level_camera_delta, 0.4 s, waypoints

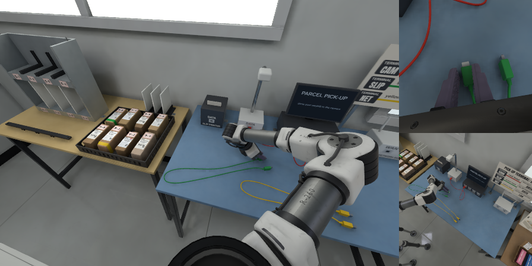R 293 602 474, 73 69 3, 16 -12 -98, 21. Base. Camera 628, 0 69 72, 100 0 0

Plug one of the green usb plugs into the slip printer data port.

R501508485513500499496 B500500500
